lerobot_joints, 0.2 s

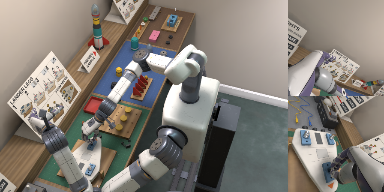R joints 72 26 -100 101 42 -46 46, 509 34 942, 2 2 -100, 68 73 3, 5, tips 15 36 124, 24 56 125, 6 57 125, -10 43 56, -22 42 51. L joints 45 35 4 113 71 -86 86, 565 223 1358, 21 -94 -26, -93 -27 26, 96, tips 15 12 123, 21 -106 124, 4 -106 125, -13 -107 122, -28 -104 102. Torso joints 819. Camera -85 924 2364, 23 -65 -72, -94 -34 1
{"right_j1.pos": 71.7, "right_j2.pos": 25.9, "right_j3.pos": -99.9, "right_j4.pos": 101.0, "right_j5.pos": 42.2, "right_j6.pos": -45.7, "right_j7.pos": 46.1, "right_grip.pos": 6, "right_thumb_x.pos": 15.4, "right_thumb_y.pos": 36.5, "right_thumb_z.pos": 124.1, "right_index_x.pos": 23.7, "right_index_y.pos": 56.4, "right_index_z.pos": 125.2, "right_middle_x.pos": 6.0, "right_middle_y.pos": 57.1, "right_middle_z.pos": 125.3, "right_ring_x.pos": -9.9, "right_ring_y.pos": 43.3, "right_ring_z.pos": 55.6, "right_little_x.pos": -21.8, "right_little_y.pos": 41.6, "right_little_z.pos": 50.7, "left_j1.pos": 45.0, "left_j2.pos": 35.4, "left_j3.pos": 4.3, "left_j4.pos": 112.7, "left_j5.pos": 70.6, "left_j6.pos": -86.3, "left_j7.pos": 86.0, "left_grip.pos": 100, "left_thumb_x.pos": 15.0, "left_thumb_y.pos": 12.0, "left_thumb_z.pos": 123.1, "left_index_x.pos": 21.1, "left_index_y.pos": -105.6, "left_index_z.pos": 124.2, "left_middle_x.pos": 4.0, "left_middle_y.pos": -106.2, "left_middle_z.pos": 125.3, "left_ring_x.pos": -12.6, "left_ring_y.pos": -106.9, "left_ring_z.pos": 121.5, "left_little_x.pos": -28.2, "left_little_y.pos": -104.4, "left_little_z.pos": 102.2, "t1.pos": 819.1}

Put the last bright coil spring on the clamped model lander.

{"right_j1.pos": 70.7, "right_j2.pos": 26.1, "right_j3.pos": -99.7, "right_j4.pos": 101.4, "right_j5.pos": 39.8, "right_j6.pos": -45.5, "right_j7.pos": 47.1, "right_grip.pos": 0, "right_thumb_x.pos": 17.1, "right_thumb_y.pos": 47.1, "right_thumb_z.pos": 121.3, "right_index_x.pos": 22.1, "right_index_y.pos": 49.5, "right_index_z.pos": 122.6, "right_middle_x.pos": 6.3, "right_middle_y.pos": 52.9, "right_middle_z.pos": 123.9, "right_ring_x.pos": -10.3, "right_ring_y.pos": 42.8, "right_ring_z.pos": 55.6, "right_little_x.pos": -21.2, "right_little_y.pos": 40.8, "right_little_z.pos": 51.5, "left_j1.pos": 45.0, "left_j2.pos": 35.4, "left_j3.pos": 4.3, "left_j4.pos": 112.8, "left_j5.pos": 70.6, "left_j6.pos": -86.4, "left_j7.pos": 86.0, "left_grip.pos": 100, "left_thumb_x.pos": 15.0, "left_thumb_y.pos": 12.0, "left_thumb_z.pos": 123.1, "left_index_x.pos": 21.1, "left_index_y.pos": -105.6, "left_index_z.pos": 124.2, "left_middle_x.pos": 4.0, "left_middle_y.pos": -106.2, "left_middle_z.pos": 125.3, "left_ring_x.pos": -12.6, "left_ring_y.pos": -106.9, "left_ring_z.pos": 121.5, "left_little_x.pos": -28.2, "left_little_y.pos": -104.4, "left_little_z.pos": 102.2, "t1.pos": 819.1}
